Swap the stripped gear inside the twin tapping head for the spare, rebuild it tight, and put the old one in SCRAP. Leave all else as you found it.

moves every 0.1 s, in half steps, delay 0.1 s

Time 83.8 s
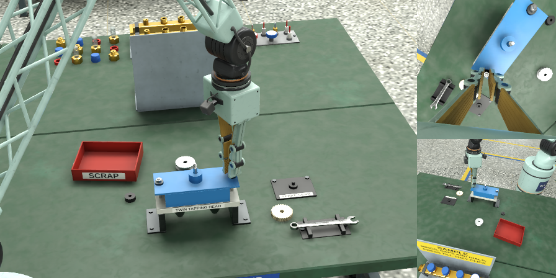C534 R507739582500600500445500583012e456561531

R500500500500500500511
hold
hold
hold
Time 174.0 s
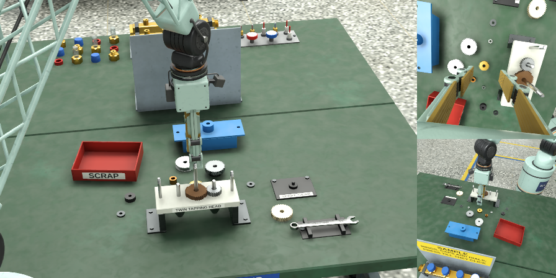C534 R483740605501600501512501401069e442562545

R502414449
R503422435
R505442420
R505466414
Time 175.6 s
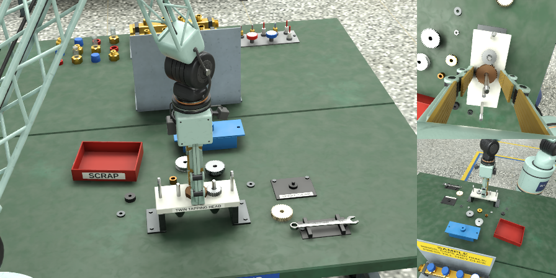C534 R484752579500600500512500401069e450562538

R500502500500500500460
R500500500500500500460
R500500500500500500460
R500500500500500500460
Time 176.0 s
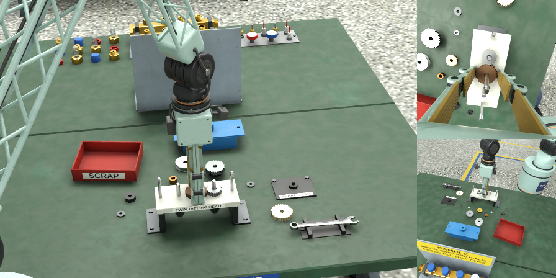C534 R484752579500600500512500401052e450562538

R500500500500500500490
R500500500500500500490
R500496500500500500490
R500480500
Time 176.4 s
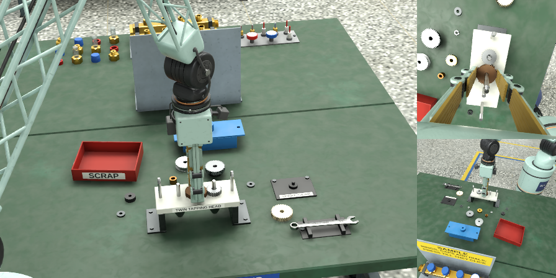C534 R484752579500600500512500401051e450562538

R500458500
R500430500
R500410500
R500398500
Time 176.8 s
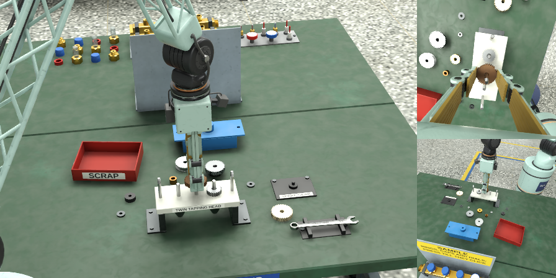C534 R484738579500600500512500401051e443554530

R503406503
R510432514
R521462529
R537498550
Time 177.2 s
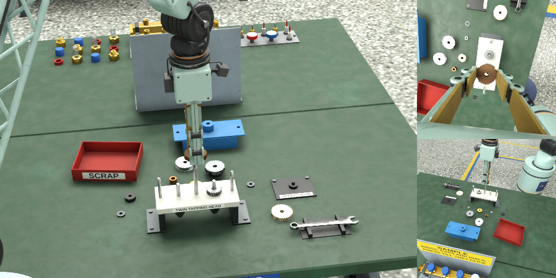C534 R486722582500600500512500401051e437548523

R547524567
R553546576
R551552573
R550556570
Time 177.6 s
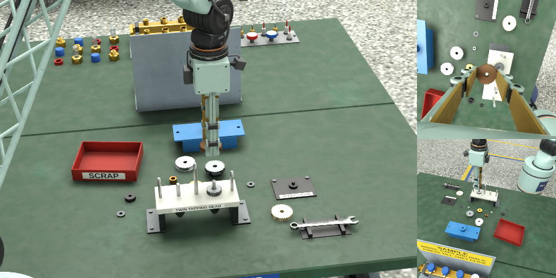C534 R497730597499600498512498401051e447559536

R550560570
R549564568
R545564566
R545566566
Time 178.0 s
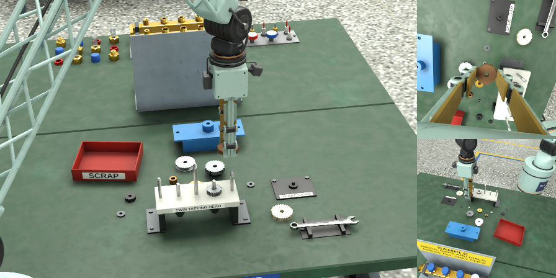C534 R507743612499600498512498401051e457574549

R546570565
R545574562
R540576558
R535576550
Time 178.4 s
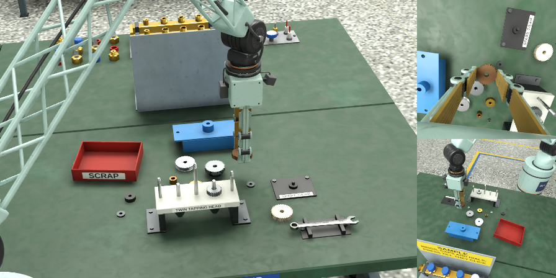C534 R517758625499600498512498401051e465591561

R526574538
R514558520
R504540506
R500518500
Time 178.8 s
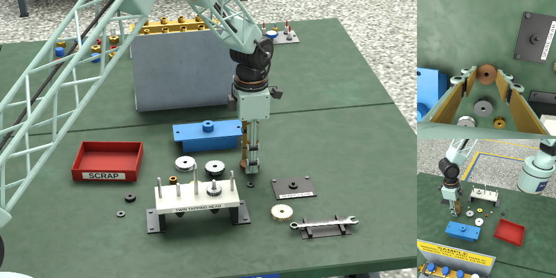C534 R520771630500600499512499401051e470602567

hold
hold
R500502500500500500518
hold
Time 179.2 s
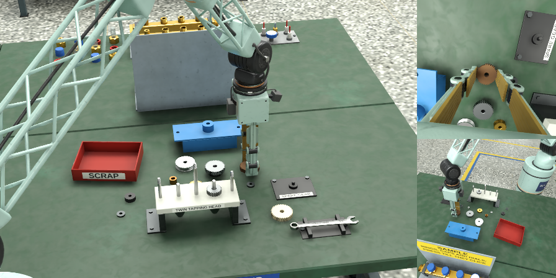C534 R520772630500600500512500401052e470601567

hold
hold
hold
hold
R500488500
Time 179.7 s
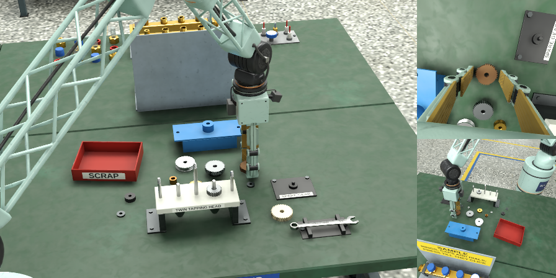C534 R520772630500600500512500401070e470602567

R500468500
R504452489
R511452470
R521462446
